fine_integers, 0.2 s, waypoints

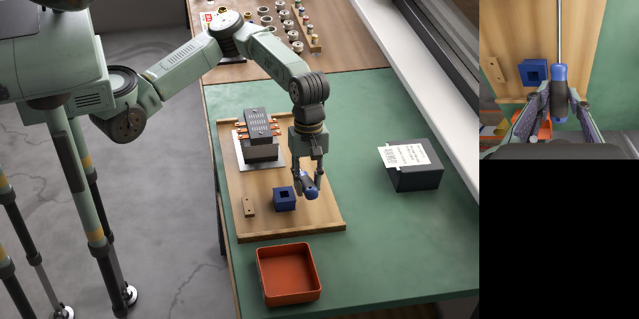R 622 -294 87, -2 -22 -98, 99 -16 1, 32. Base. Camera 219 -1094 1012, 20 69 -69, 96 -30 -1
62163,-29433,8667,22743,19272,-2389,3227,0,0,0

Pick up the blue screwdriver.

58290,-28358,11367,21824,18513,-4056,2957,-16,27,0
